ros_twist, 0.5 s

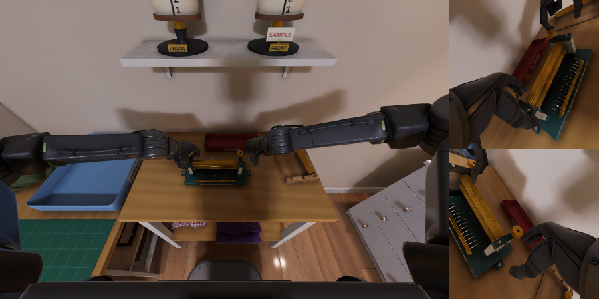R 499 -106 118, 0 0 -100, 93 38 0, 53, tips 13 7 104, 20 72 105, 4 73 105, -9 34 55, -18 33 50. L 480 128 119, 0 1 -100, -88 47 0, 52, tips 13 -7 104, 20 -72 105, 5 -72 105, -8 -34 56, -18 -33 50. Base. Head 0 49. Camera 133 -3 586, 66 0 -75, 0 -100 0

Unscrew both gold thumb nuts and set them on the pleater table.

right_twist: {linear: {x: 0.027, y: 0.068, z: 0.007}, angular: {x: 0.00, y: 0.00, z: 0.00}}
right_gripper: {position: 0.052}
right_thumb: {thumb_x: 0.000, thumb_y: 0.000, thumb_z: 0.000}
right_index: {index_x: 0.000, index_y: -0.002, index_z: 0.000}
right_middle: {middle_x: 0.002, middle_y: -0.002, middle_z: 0.000}
right_ring: {ring_x: 0.000, ring_y: 0.000, ring_z: 0.000}
right_little: {little_x: 0.000, little_y: 0.000, little_z: 0.000}
left_twist: {linear: {x: 0.066, y: 0.021, z: 0.007}, angular: {x: 0.00, y: 0.00, z: 0.00}}
left_gripper: {position: 0.051}
left_thumb: {thumb_x: 0.000, thumb_y: 0.000, thumb_z: 0.000}
left_index: {index_x: 0.000, index_y: 0.000, index_z: 0.000}
left_middle: {middle_x: -0.001, middle_y: 0.006, middle_z: 0.000}
left_ring: {ring_x: 0.000, ring_y: 0.000, ring_z: 0.000}
left_little: {little_x: 0.000, little_y: 0.000, little_z: 0.000}
cmd_vel: {linear: {x: 0.000, y: 0.001}, angular: {z: 0.002}}
head: {pan: 0.00, tilt: 0.00}
